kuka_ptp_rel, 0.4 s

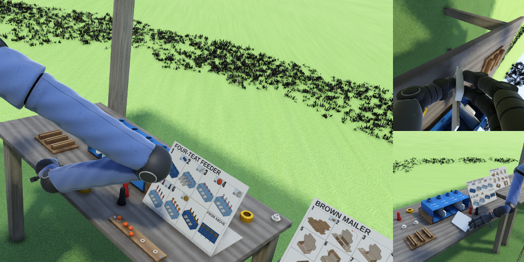R joints 36 58 -105 126 41 -41 18, 537 -165 69, 74 33 -59, 31 61 73, 6, tips 0 -14 175, 15 14 177, -15 14 177. Torso joints 885. Base. Camera -799 -1081 1093, 88 22 -43, 30 -94 14

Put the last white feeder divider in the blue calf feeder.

PTP_REL {A1 6.64, A2 -0.29, A3 1.33, A4 3.10, A5 -17.32, A6 -17.78, A7 5.89}
GRIP(0.0)
SET_torso({t1 1.6})
